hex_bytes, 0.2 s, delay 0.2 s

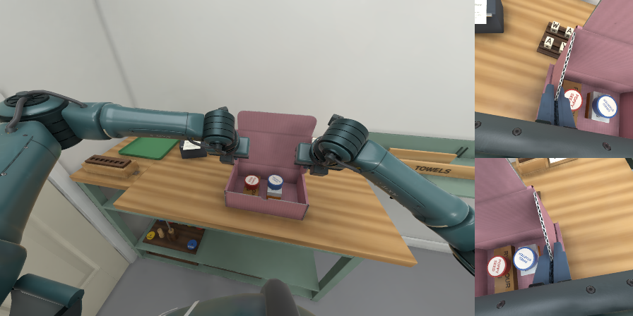R 215 307 378, 14 77 62, 97 1 -23, 2. L -12 307 425, 12 77 62, 98 -1 -18, 2. Base. Camera 473, 0 60 80, 100 0 0

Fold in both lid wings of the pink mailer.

74F82D819854984796F897497D58187B7986867F89800800800
